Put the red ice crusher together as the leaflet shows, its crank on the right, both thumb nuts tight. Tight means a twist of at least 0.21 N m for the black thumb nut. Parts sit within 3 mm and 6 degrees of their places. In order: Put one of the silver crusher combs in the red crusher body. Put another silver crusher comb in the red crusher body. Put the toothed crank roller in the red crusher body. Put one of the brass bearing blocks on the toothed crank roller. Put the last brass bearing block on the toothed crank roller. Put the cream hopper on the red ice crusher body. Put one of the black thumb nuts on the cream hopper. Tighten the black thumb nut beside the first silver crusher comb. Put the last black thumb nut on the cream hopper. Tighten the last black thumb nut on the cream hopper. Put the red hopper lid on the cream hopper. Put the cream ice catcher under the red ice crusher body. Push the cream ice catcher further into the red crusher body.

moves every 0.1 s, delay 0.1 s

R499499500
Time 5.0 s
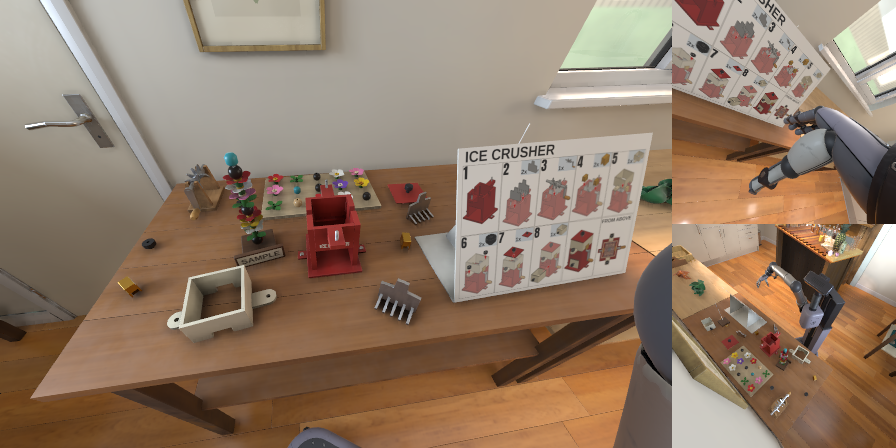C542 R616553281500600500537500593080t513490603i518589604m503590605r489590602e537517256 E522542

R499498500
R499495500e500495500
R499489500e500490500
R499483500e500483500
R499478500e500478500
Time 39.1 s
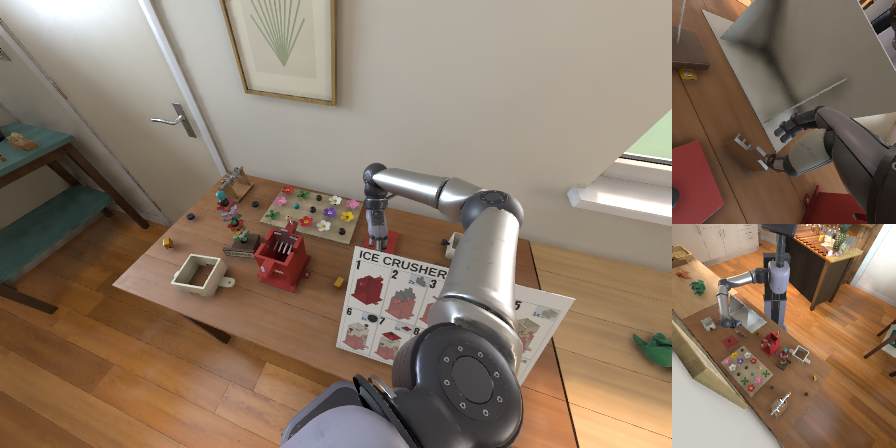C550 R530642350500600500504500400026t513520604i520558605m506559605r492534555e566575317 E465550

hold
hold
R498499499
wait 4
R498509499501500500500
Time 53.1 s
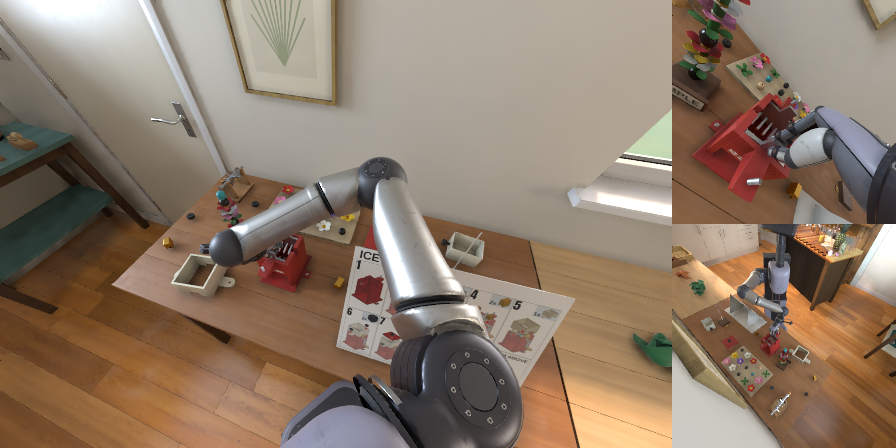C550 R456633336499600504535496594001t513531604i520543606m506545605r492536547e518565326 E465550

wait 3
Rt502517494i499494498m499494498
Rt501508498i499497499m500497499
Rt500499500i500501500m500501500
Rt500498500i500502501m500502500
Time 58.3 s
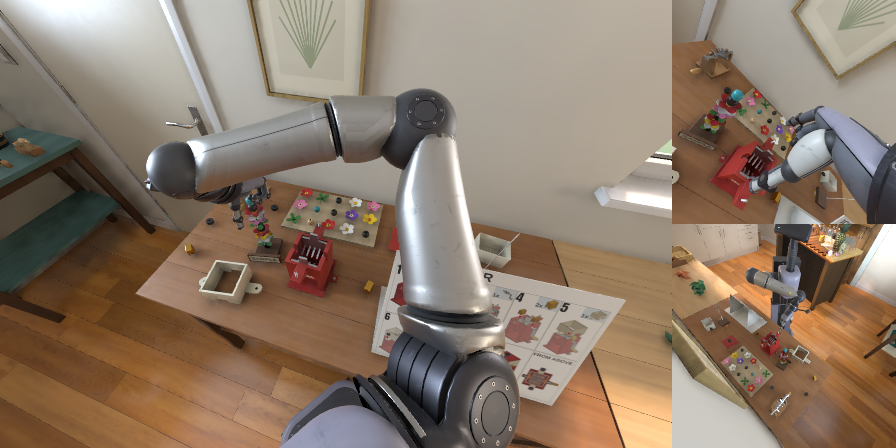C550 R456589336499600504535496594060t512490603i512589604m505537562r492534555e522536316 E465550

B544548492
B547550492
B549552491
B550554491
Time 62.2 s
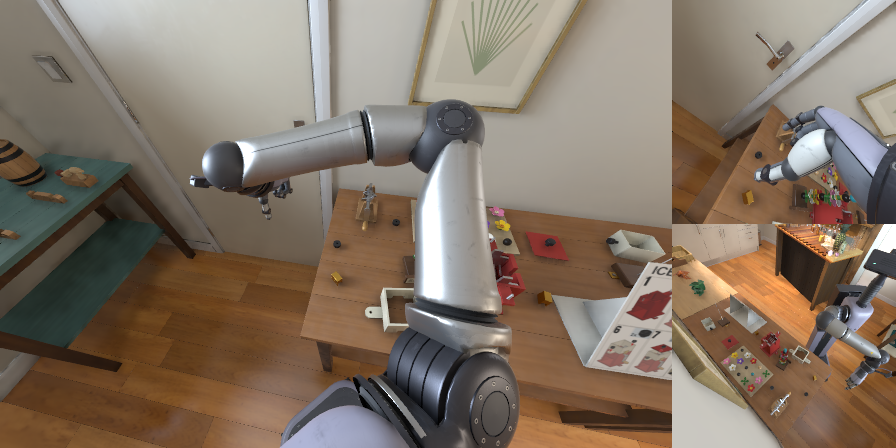C550 R469597349499600504530496595043t513501605i513578605m505537562r492534555e539543319 E465550

R546526543501494500500t500506500i500491500m500500499r500500499
R546526543501494500500t500496499i500503499m500500501r500500501
R546526543501494500500t500497500
R546527543501494499500e535527495
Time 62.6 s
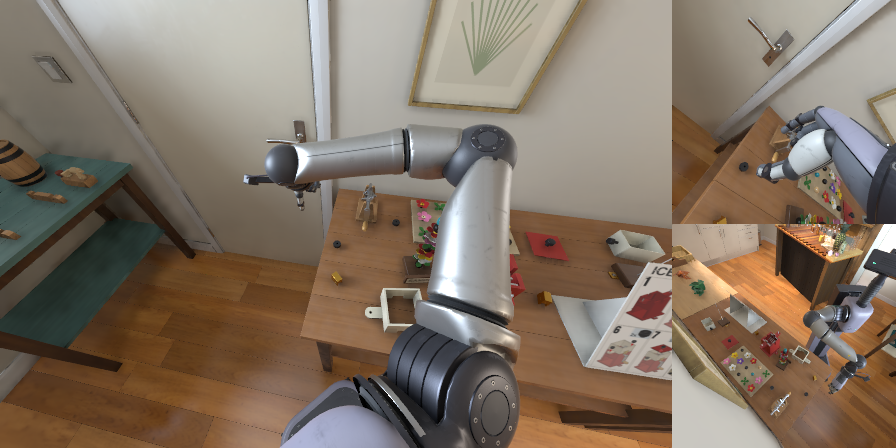C550 R484606363499600505523496597037t513504605i513573605m505537562r492534555e553551319 E465550

R546527544501495499500t500498500
R546527544501495499500
R546527544500494500500
R545526544501494500500
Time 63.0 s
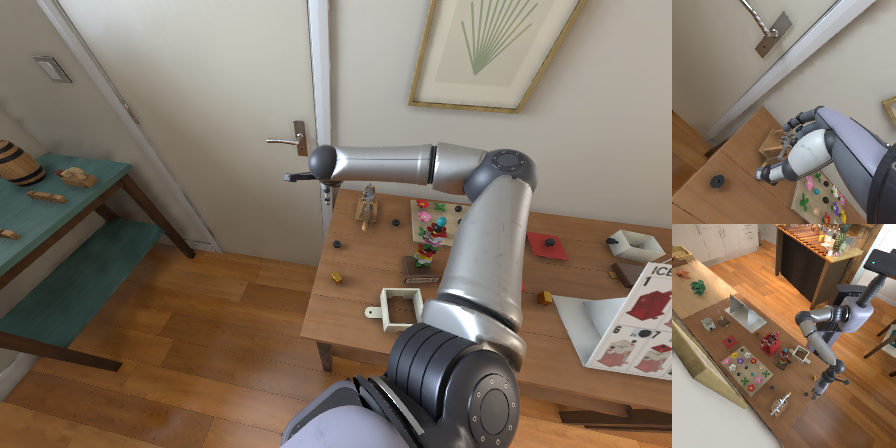C550 R501616380500600505516495599043t513501605i513577605m505537563r492534556e562558317 E465550

R546526544501494500500
R546526543501494499500
R546526544501494499500
R545526543501494500500
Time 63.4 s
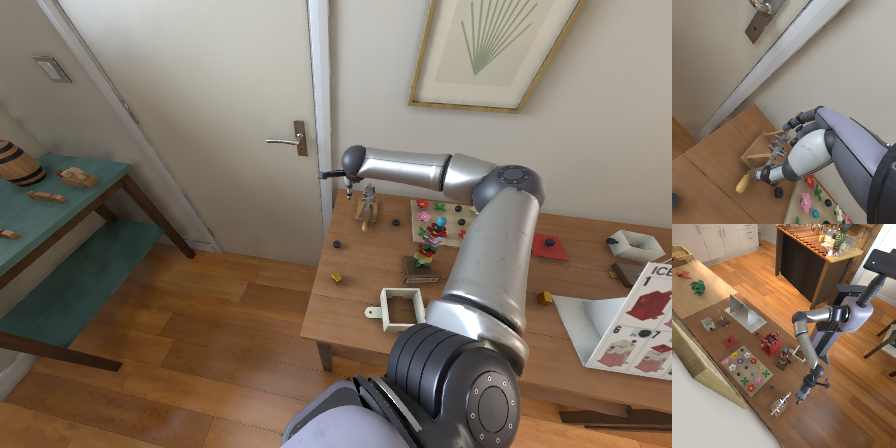C550 R514624393500600505510495599043t513501605i513577605m505537563r492534556e565563316 E465550

R544525542501495500500e493512506
R538521537501495500500e490513508
R531517530
R519510519
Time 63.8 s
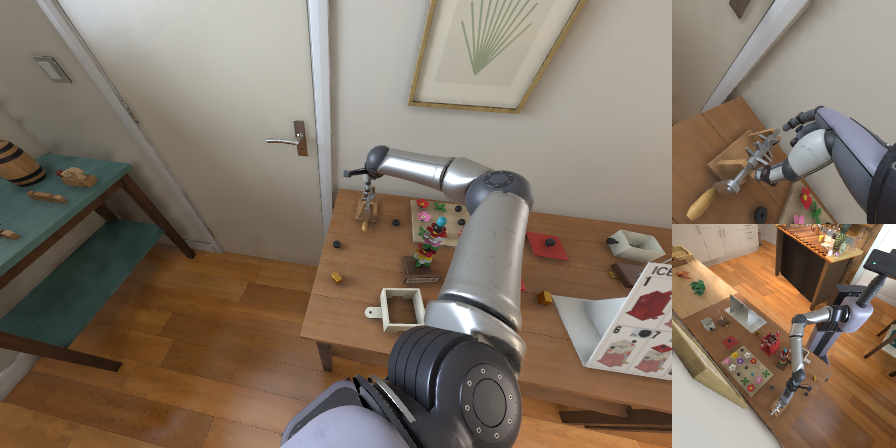C550 R528632407500600505503495600043t513501605i513577605m505537563r492534556e562567318 E465550

R509504509501499500500
R502500502
hold
hold
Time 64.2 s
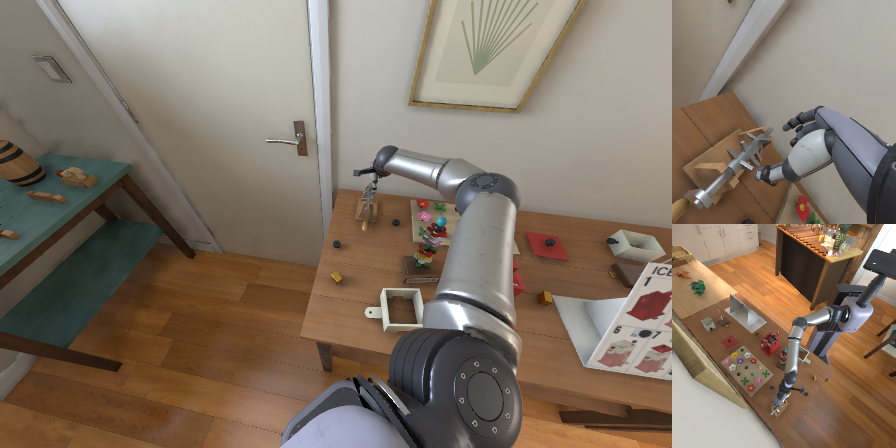C550 R532634410500600505502495600043t513501605i513577605m505537563r492534556e561568319 E465550

hold
R500508499501500500500
R500517499
R500524499
R500525499
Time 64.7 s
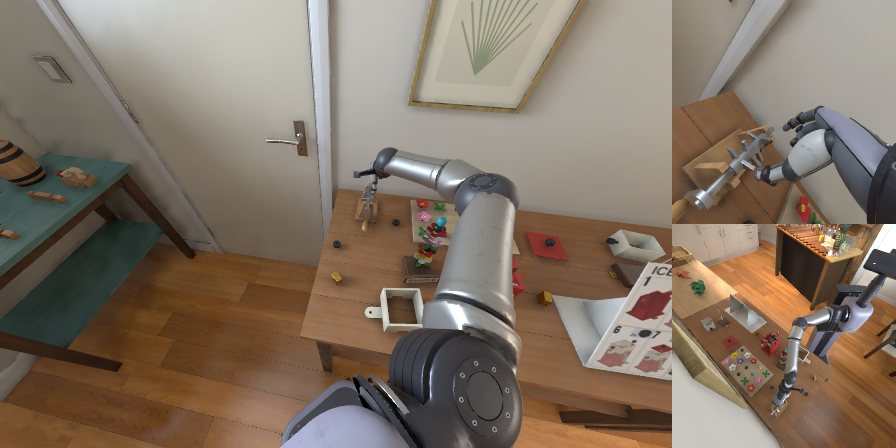C550 R532637410500600506502494600043t513501605i513577605m505537563r492534556e560569320 E465550

R500521499
R500516499
R500509499
R500504499
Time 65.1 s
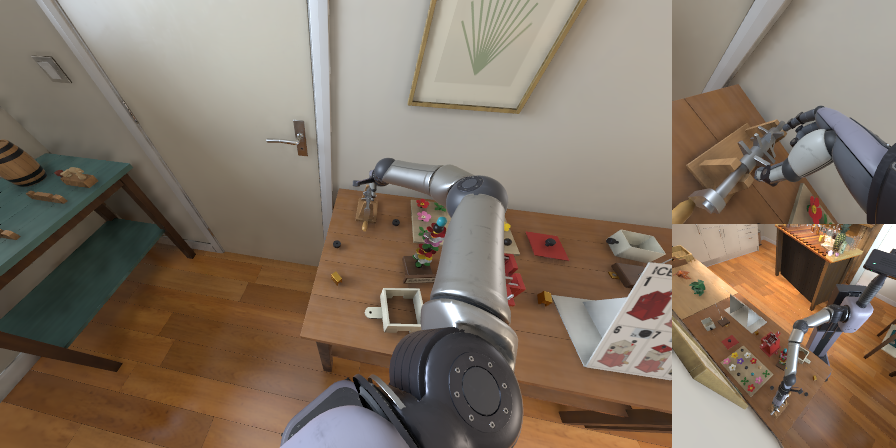C550 R532644410500600506502494600043t513501605i513577605m505537563r492534556e558571321 E465550

R500502498500500499500
hold
hold
Rt500499500
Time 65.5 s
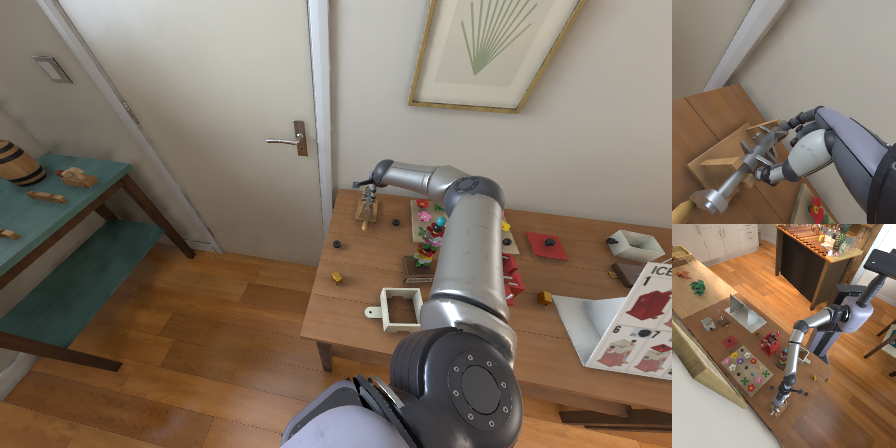C550 R532645411500600506502494600042t513502604i513577605m505537563r492534556e558571321 E465550

Rt500508500i500490500
Rt500512500i500487500
Ri500487500
Rt500510500i500501500
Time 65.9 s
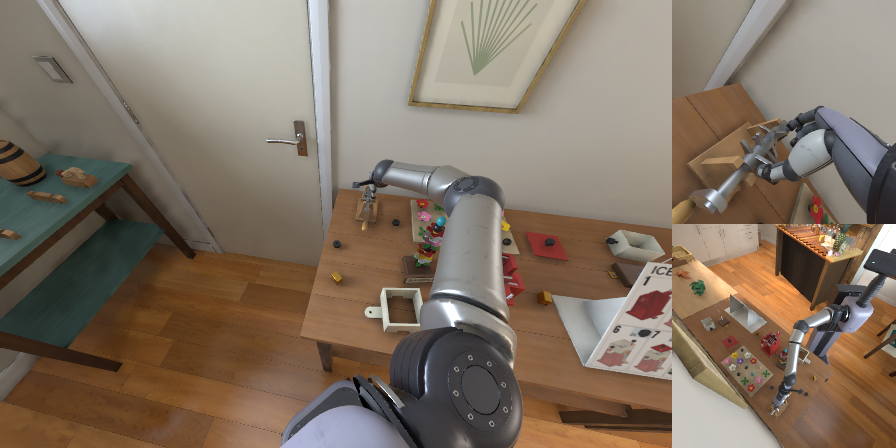C550 R532645410500600506502494600033t512507605i512569605m505537563r492534556e558571321 E465550

Rt500506500i501492500m500500499r500500499
Rt501514499i502483498m500500497r500500497
Rt502521497i503474495
Rm500500497
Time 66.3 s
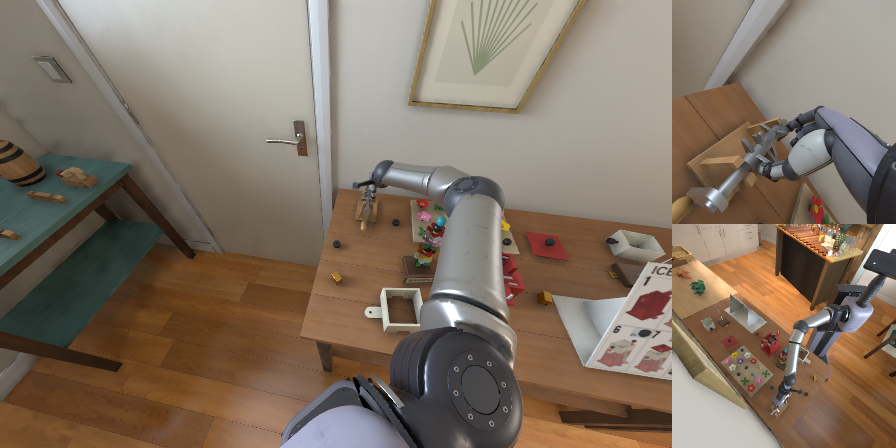C550 R532645410500600506502494600032t513508605i512568605m505537560r492534553e558571321 E465550

R499493499t501524497i503475495m500500497r500500498
R499482499r500500498
R499468499t501524496m500500497r500500498
R499455499r500500498
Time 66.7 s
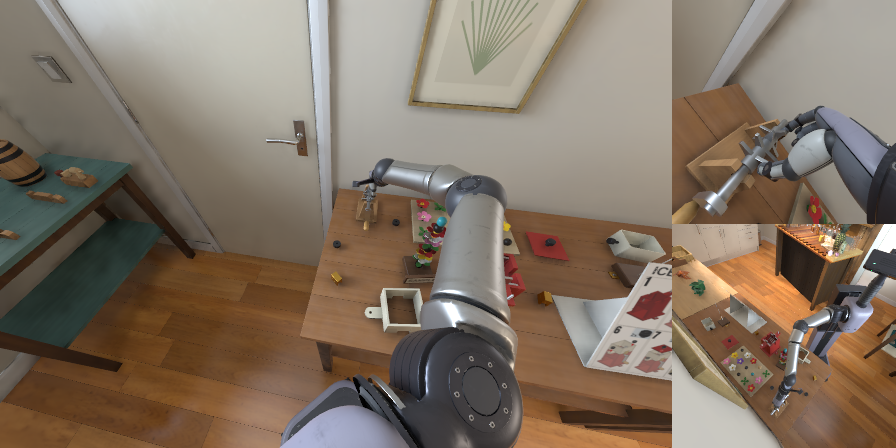C550 R532639410500600506502494600032t512507605i513567605m505537557r492534551e559569320 E465550

R499447498
R499443498m500500498r500500498e513489492
R499443498e511489492
R500443499
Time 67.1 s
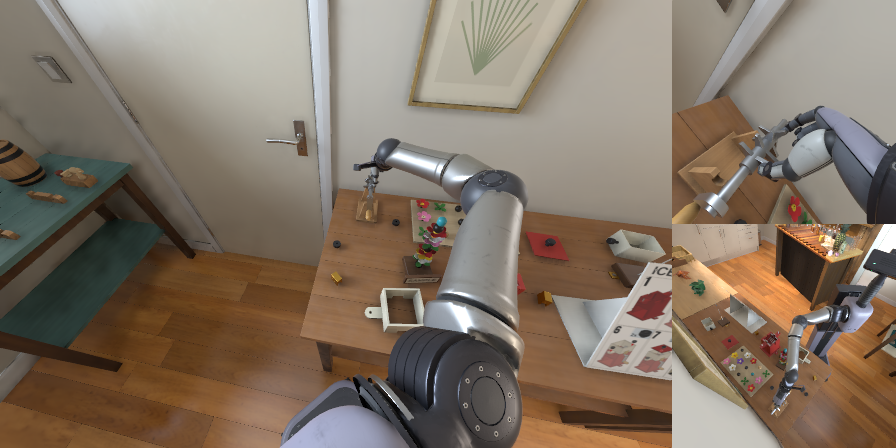C550 R532622410500600507502493600032t512507605i513567605m505537555r492534549e563565317 E465550

R500444499t502524496m500501498r500501498
R499444499
R499447498
R499452498
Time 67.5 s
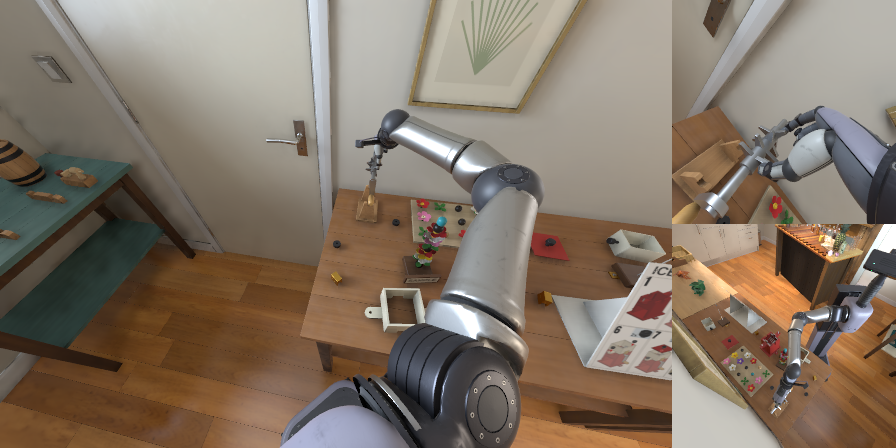C550 R532606410500600507502493600032t512507605i513567605m505538553r492535547e564560316 E465550

R499464498t503524496r500501499
R499478499
hold
hold
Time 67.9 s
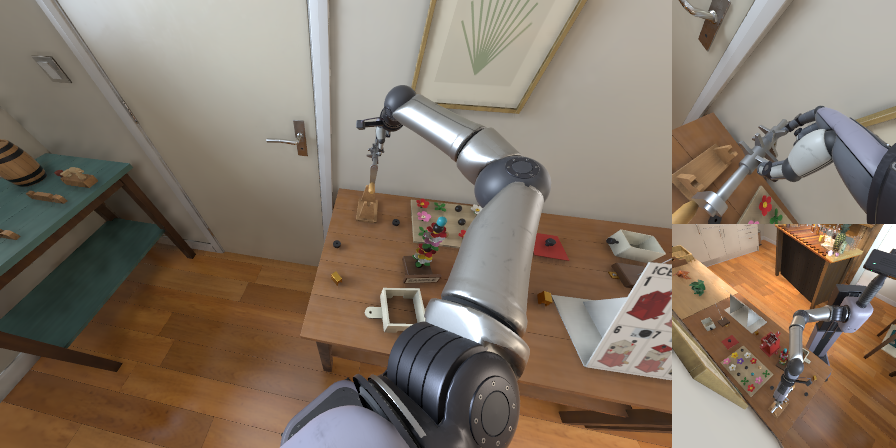C550 R532597410500600506502494600032t513507605i513567605m505538553r492536546e564558316 E465550

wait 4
R500498497
hold
hold
hold
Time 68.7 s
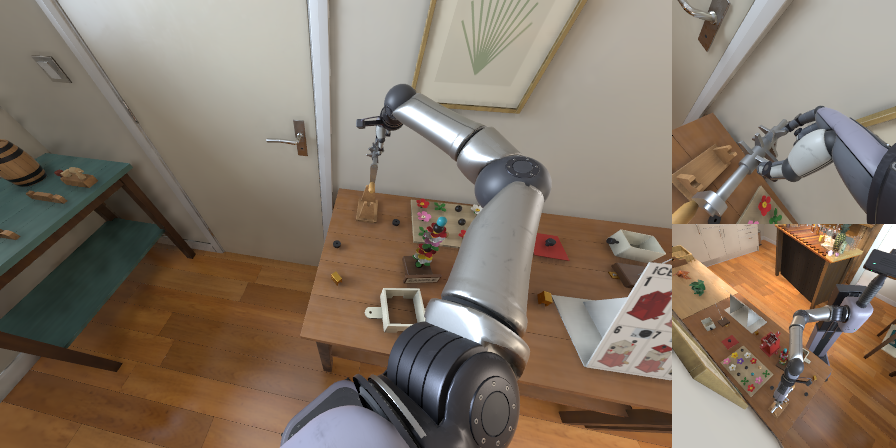C550 R532597410500600506502494600032t513507605i513567605m505538553r492536546e564558315 E465550

hold
B500500497
B500500490
B500500478
B500501466
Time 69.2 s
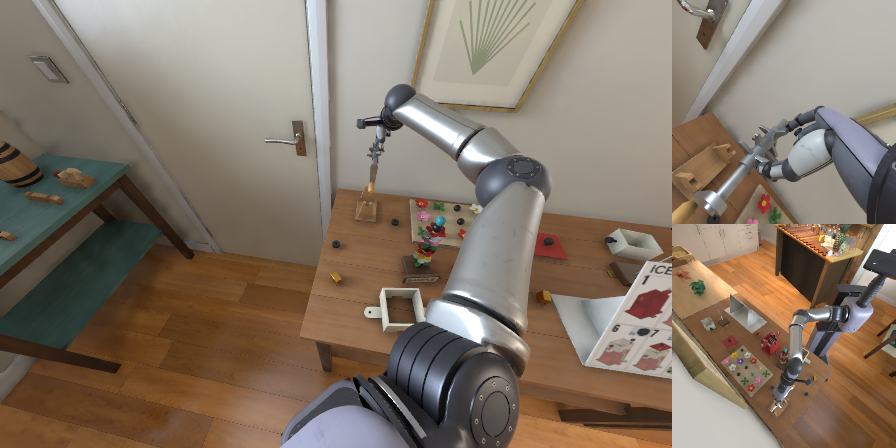C550 R532597410500600506502494600032t513507605i513567605m505538553r492536546e565558315 E465550

B500501455
B500501445
B500501437
B500501429
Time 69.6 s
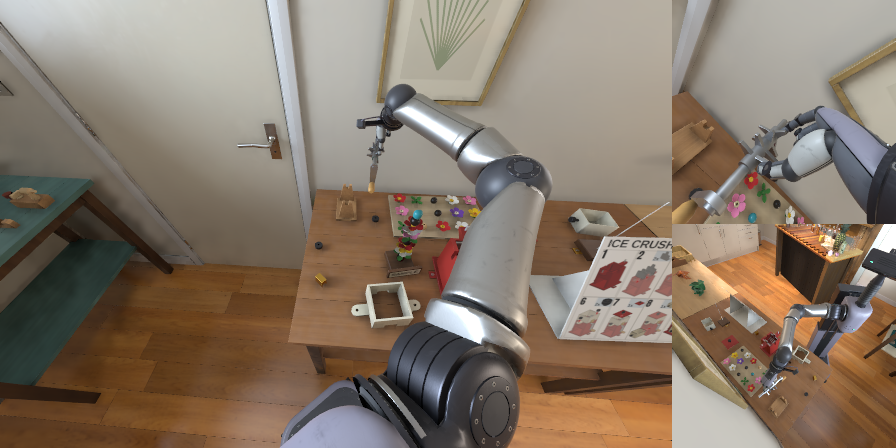C550 R532597410500600506502494600032t513507605i513567605m505538553r492536546e566558314 E465550

B500501424
B500501420
B500501418
B499501417
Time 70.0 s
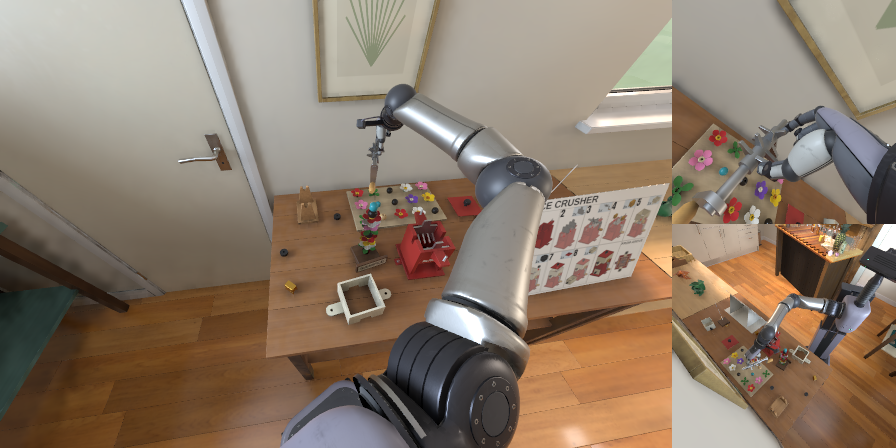C550 R532597410500600506502494600032t513507605i513567605m505538553r492536546e564558315 E465550

B499501419
B500502422
B500502427
B500501434
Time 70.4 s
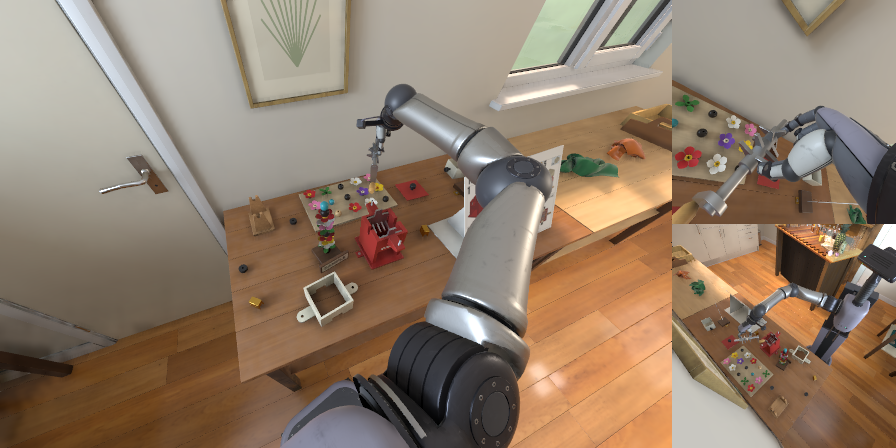C550 R532597410500600506502494600032t513507605i513567605m505538553r492536546e566558314 E465550

B500500443
B500501453
B500501463
B500500475
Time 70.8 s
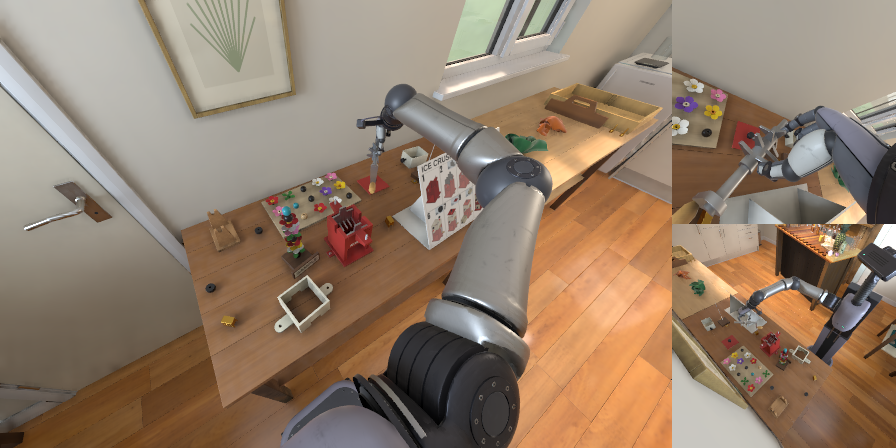C550 R532597410500600506502494600032t513507605i513567605m505538553r492536546e564558315 E465550

B500500487
hold
hold
hold
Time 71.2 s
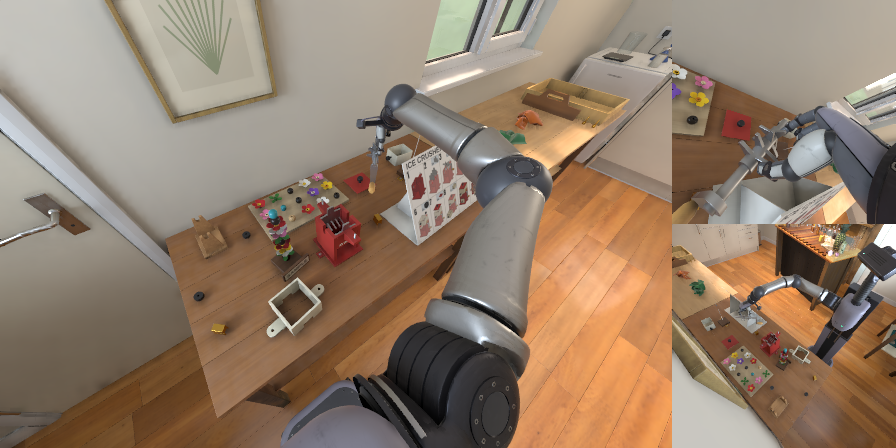C550 R532597410500600506502494600032t513507605i513567605m505538553r492536546e564558315 E465550

hold
hold
R498499496500496500500
R495501493499490500500
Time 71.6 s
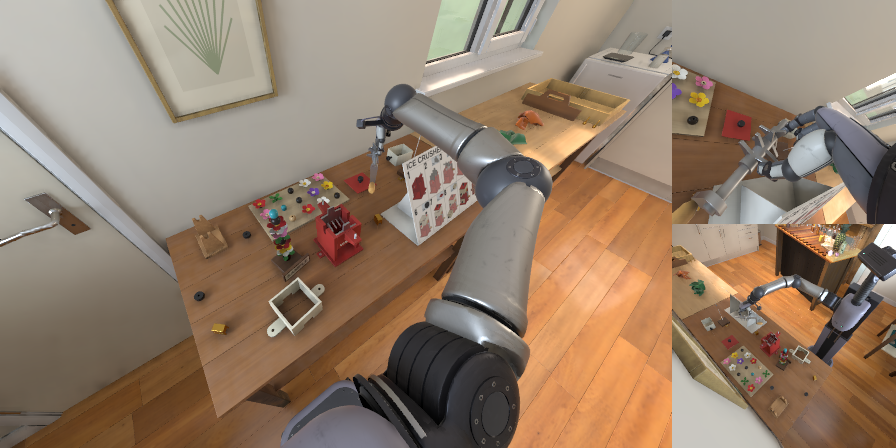C550 R532597410500600506502494600032t513507605i513567605m505538553r492536546e564558315 E465550

R492502489499484500500
R490503487498480501500
R488504485498477501500
R487505484497476501500
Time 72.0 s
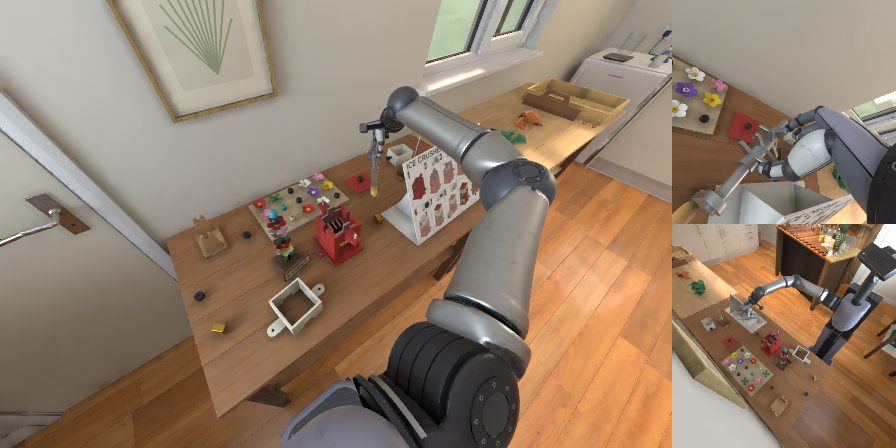C550 R530599407499600505484495599032t513507605i513567605m505538553r492536546e567560314 E465550

R487505484497475500500
R487505484498475500500
R487504484498475500500
R487505484498475500500
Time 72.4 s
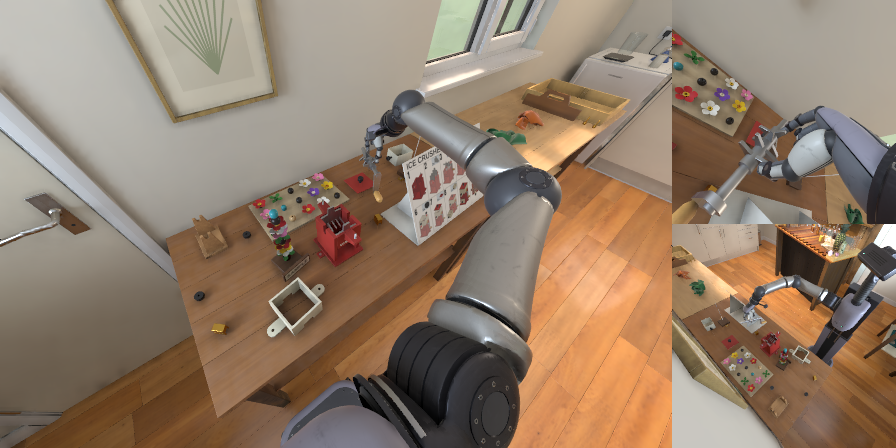C550 R526601402498600502457498590032t513507605i513567605m505538553r492536546e569561313 E465550

R488505484497475499500
R488505484498475499500
R487505484498475499500
R487504484498475499500
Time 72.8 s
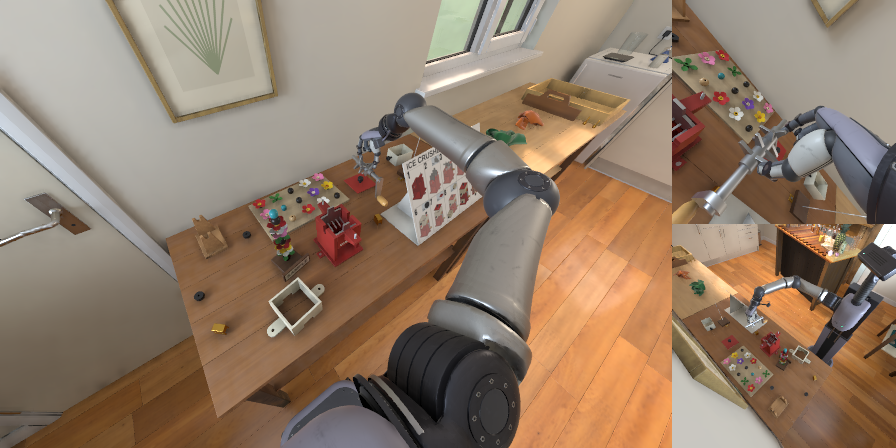C550 R522603397499600499434500575032t513507605i513567605m505538553r492536546e568562314 E465550

R487505484498475499500
R487505485498475499500
R487505485498475498500
R487505484498475498500
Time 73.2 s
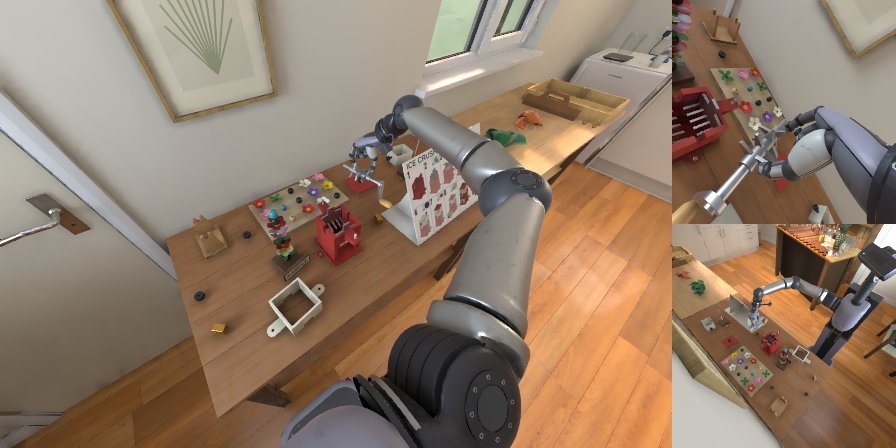C550 R518605393501600497415502553032t513507605i513567605m505538553r492536546e566563315 E465550

R487505484498475498500
R486505484498475498500
R487505484499475498500
R487505484499475498500
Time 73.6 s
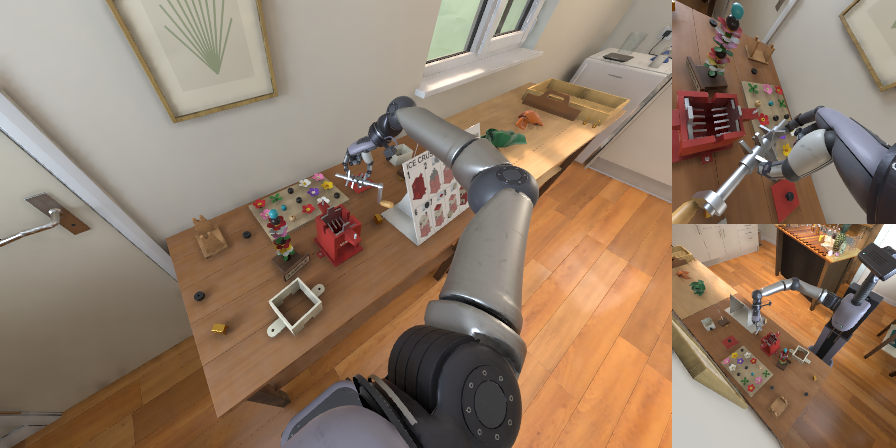C550 R513608387505600496403506523032t513507605i513567605m505538553r492536546e562562318 E465550

R487505484499475498500
R487505484499475498500e486504507
R487505484499476498500
R487505483499476497500
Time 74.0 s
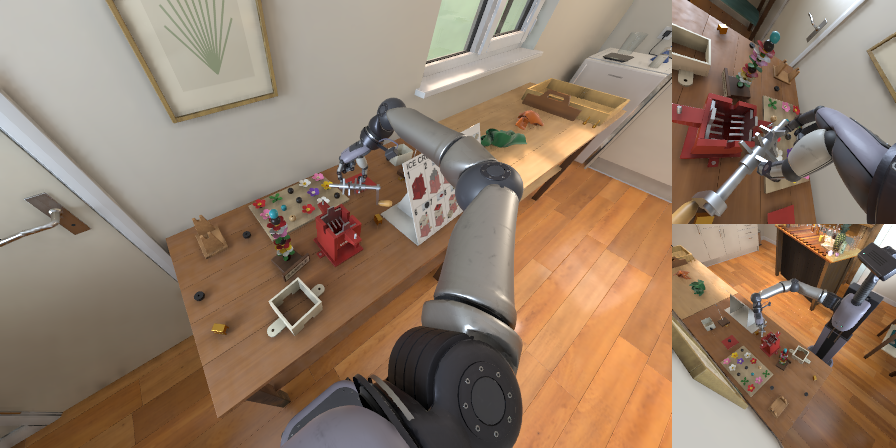C550 R510610383507600496400507498032t513507605i513567605m505538553r492536546e558563320 E465550

R487505483499475497500
R487505483500475497500
R487505484500475498500
R487505483500475498500
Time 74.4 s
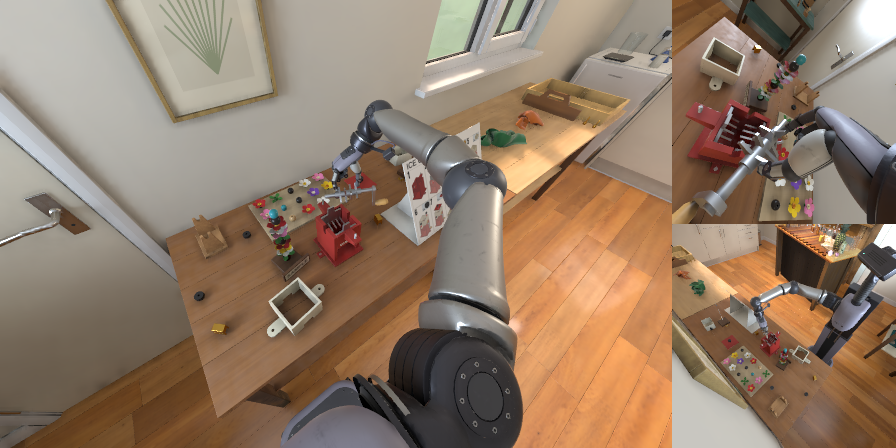C550 R506612378511599498405510471032t513507605i513567605m505538553r492536546e553563322 E465550

R487505483500475498500
R487506483501475497500
R488513484501476497500
R489522485501478498500
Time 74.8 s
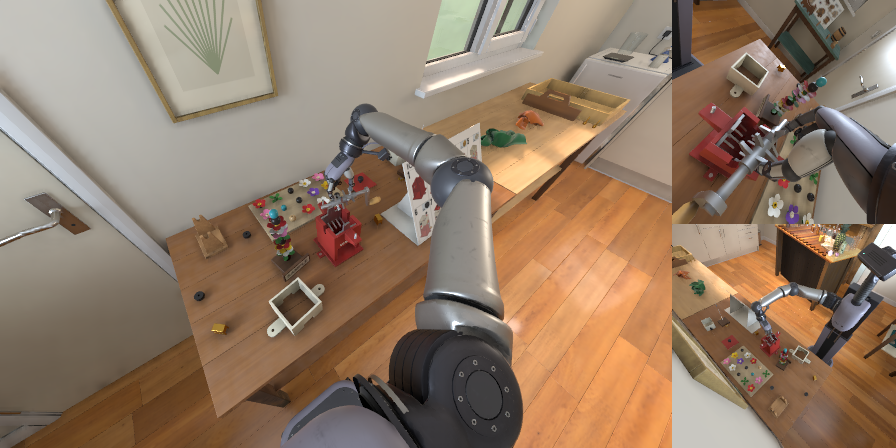C550 R502614373513599503417513445032t513507605i513567605m505538553r492536546e549563323 E465550

R492531489500485498500
R495534493500492499500
R498525497
R500513498
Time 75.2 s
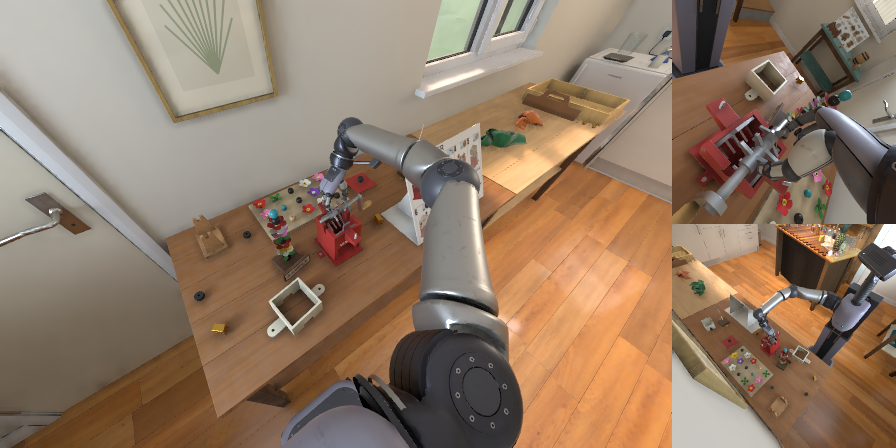C550 R499624370515599505428514432032t513507605i513567605m505538553r492536546e546566325 E465550

hold
R500499498
hold
hold
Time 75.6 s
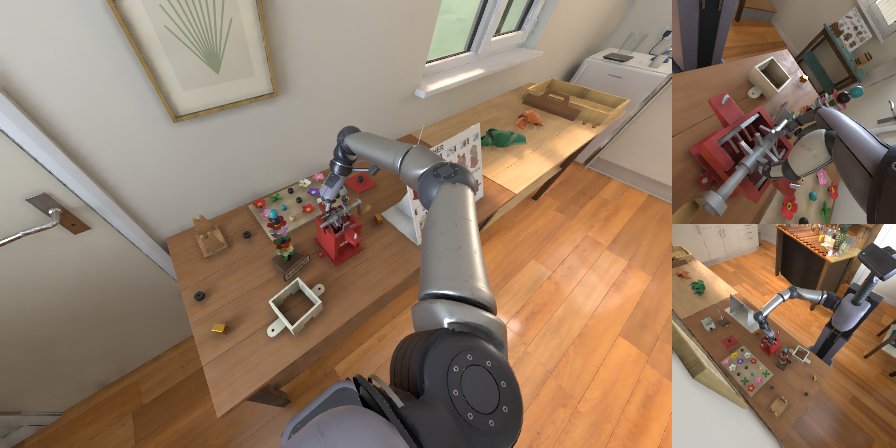C550 R499627370514599505428514432032t513507605i513567605m505538553r492536546e546567325 E465550

R499500499
R499502498500499499500
R498504498
R499505498
R499506499
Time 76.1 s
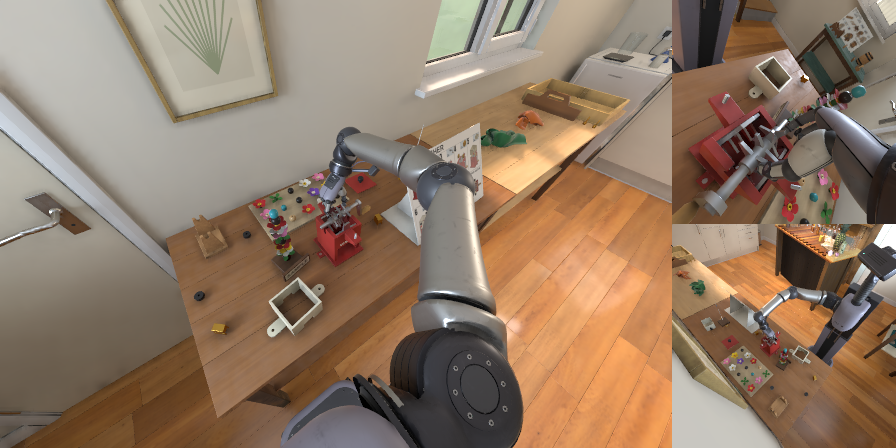C550 R499628370515599505429514431032t513507605i513567605m505538553r492536546e545567325 E465550

R500506499
R499505499
R498504498
R497503497
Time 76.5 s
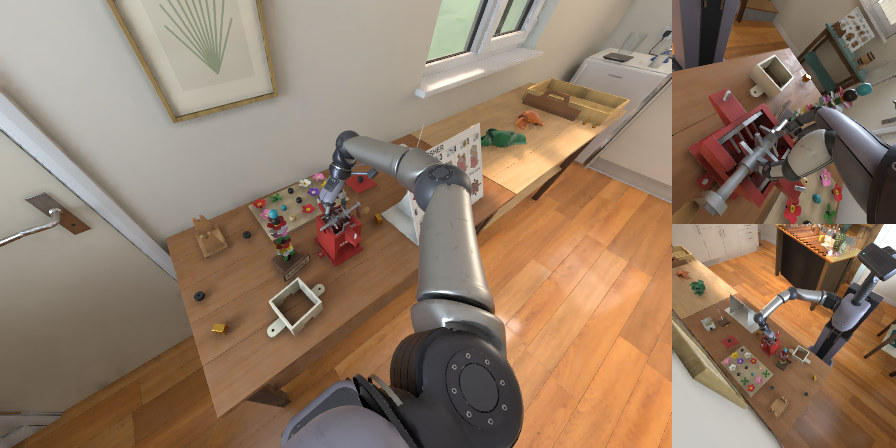C550 R499630370515599505429514431032t513507605i513567605m505538553r492536546e545568325 E465550

R497503497
R498504497500500500500
R500505498499500502500
R501505499498500503500
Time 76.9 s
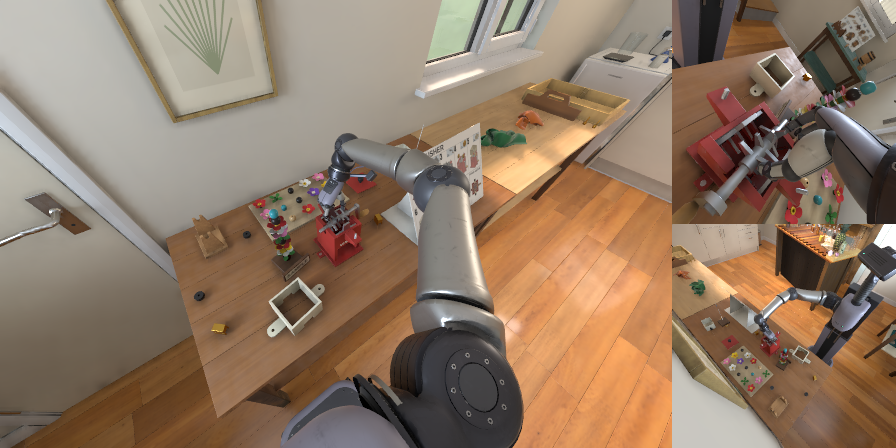C550 R498632370515599505429514431032t513507605i513567605m505538553r492536546e544569325 E465550

R501505500497500505500
R501505500496500505500
R501506500496500505500
R502506500496500505500
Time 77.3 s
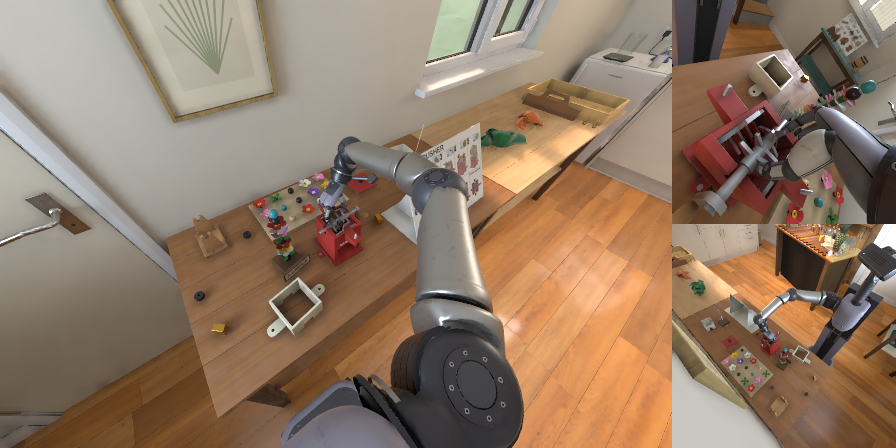C550 R499634370509600500428506431033t513507604i513567605m505538553r492536546e544571326 E465550

R502506500497500505500
R502506500497500505500
R501506499497500504500
R501505500498500503500
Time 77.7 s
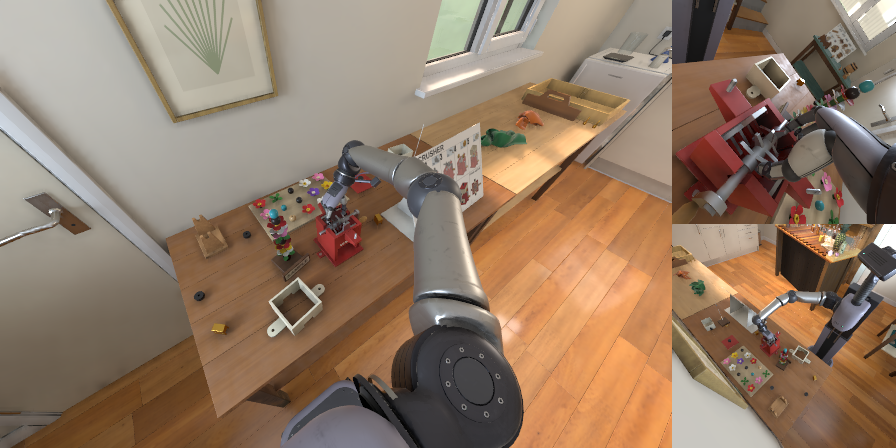C550 R499637370504600497428500431033t513507604i513567605m505538553r492536546e542574326 E465550

R501503499499500502500
hold
hold
R500499499
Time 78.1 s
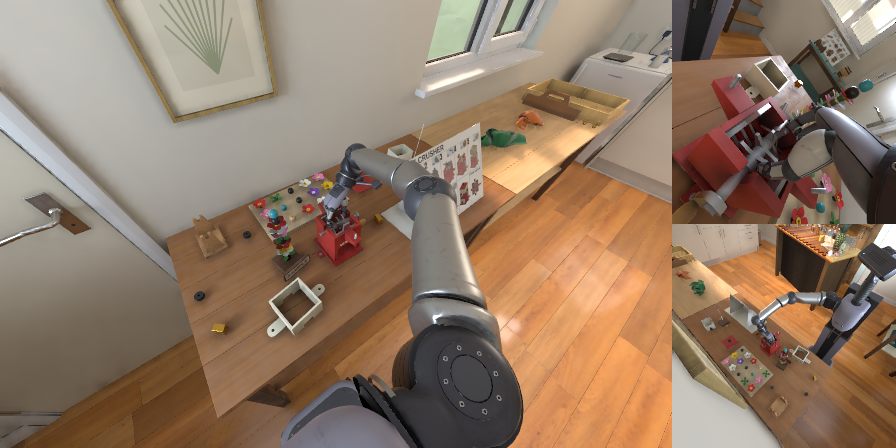C550 R499638370501600495428497431033t513507604i513567605m505538553r492536546e542575326 E465550

hold
hold
Rt501522497i502479496
Rt500510500i500490499
Rt500499500i500501500
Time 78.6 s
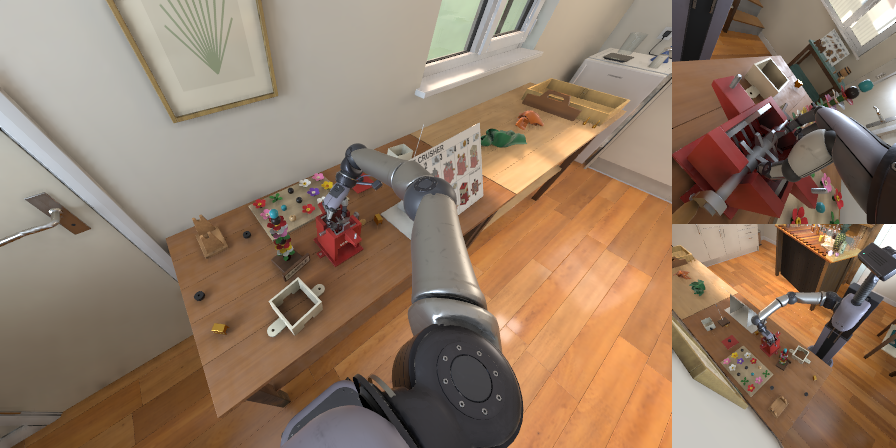C550 R499638371501600495428497431033t513507604i513567605m505538553r492536546e542575326 E465550

Rt500498500i500502500
R500500499t500498500i500503500
Rt500497500i500503500
Rt500496500i500505500m500499503r500499503
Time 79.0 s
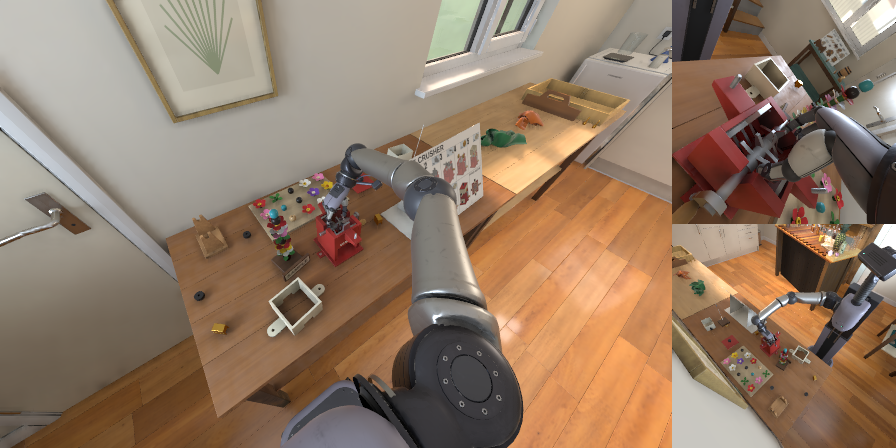C550 R499638371501600495428498431036t513505605i513571605m505538553r492536546e542575326 E465550

Rt500497500i500504500m500500505r500498505
R500499499i500502500m500500505r500498506
R500493499m500500505r500499505
R500483499t499498499m500500504r500500504
